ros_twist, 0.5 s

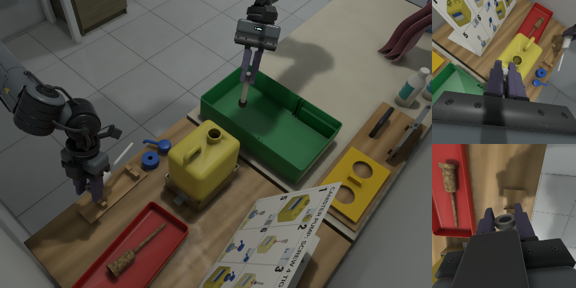R 388 -436 112, 18 -24 -95, -91 -40 -8, 36. L 477 -32 317, 42 -58 -70, -81 -59 0, 10. Base. Camera 849 -504 887, -40 42 -82, 65 75 7

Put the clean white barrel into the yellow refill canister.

right_twist: {linear: {x: 0.020, y: 0.080, z: 0.068}, angular: {x: -0.25, y: -0.26, z: 0.62}}
right_gripper: {position: 0.000}
left_twist: {linear: {x: 0.000, y: 0.000, z: 0.000}, angular: {x: 0.00, y: 0.00, z: 0.00}}
left_gripper: {position: 0.000}
cmd_vel: {linear: {x: 0.000, y: 0.000}, angular: {z: 0.000}}
